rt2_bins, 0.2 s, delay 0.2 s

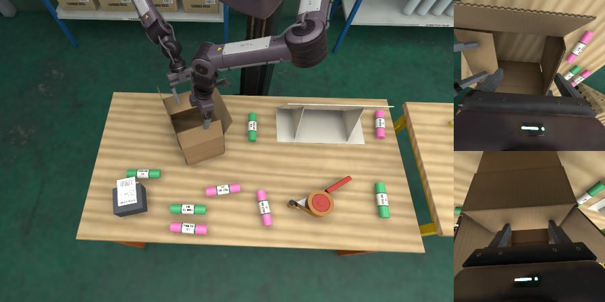R 412 -72 206, 36 50 -79, -82 58 0, 80. L 481 52 276, 15 -9 -98, 57 82 1, 110. Base. Camera 884 439 1153, -34 -23 -91, -54 84 -1

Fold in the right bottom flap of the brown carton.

0 128 128 128 128 128 128 69 120 117 114 128 128 128 0 128 128 128
